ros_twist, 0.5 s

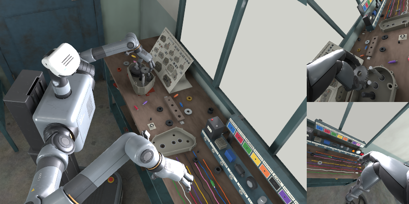R 516 -299 450, 0 0 -100, 100 0 0, 96, tips 17 -13 122, 29 106 123, 6 107 125, -18 107 121. L 339 573 182, 1 0 -100, -98 19 -1, 47, tips 16 -11 124, 26 -76 125, 6 -75 125, -14 -42 56. Base. Camera 451 -707 1303, -2 66 -75, 99 9 5

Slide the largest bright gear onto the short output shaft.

right_twist: {linear: {x: 0.000, y: 0.000, z: 0.000}, angular: {x: 0.00, y: 0.00, z: 0.00}}
right_gripper: {position: 0.096}
right_thumb: {thumb_x: 0.000, thumb_y: 0.000, thumb_z: 0.000}
right_index: {index_x: 0.000, index_y: 0.000, index_z: 0.000}
right_middle: {middle_x: 0.000, middle_y: 0.000, middle_z: 0.000}
right_ring: {ring_x: 0.000, ring_y: 0.000, ring_z: 0.000}
left_twist: {linear: {x: -0.016, y: 0.014, z: -0.025}, angular: {x: 0.00, y: 0.00, z: 0.00}}
left_gripper: {position: 0.033}
left_thumb: {thumb_x: 0.000, thumb_y: 0.000, thumb_z: 0.000}
left_index: {index_x: 0.000, index_y: 0.000, index_z: 0.000}
left_middle: {middle_x: 0.000, middle_y: 0.000, middle_z: 0.000}
left_ring: {ring_x: 0.000, ring_y: 0.000, ring_z: 0.000}
cmd_vel: {linear: {x: 0.000, y: 0.000}, angular: {z: 0.000}}
